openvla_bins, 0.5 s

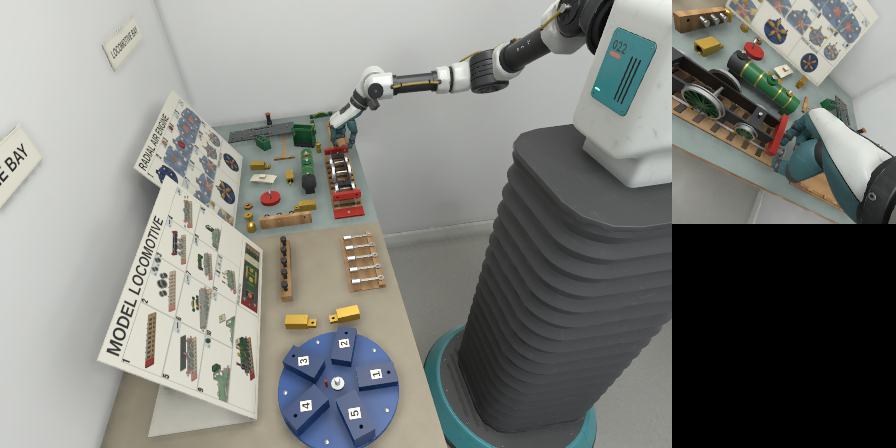R 25 -255 1241, 7 74 67, -99 13 -3, 11, tips 15 28 124, 15 65 126, 7 43 67, -10 41 60, -21 39 54. Base. Camera 1553, -8 -73 -67

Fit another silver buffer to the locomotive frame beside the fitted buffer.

127 119 119 128 128 128 27 128 128 128 128 128 128 128 128 130 128 126 132 127 129 130 128 128 128
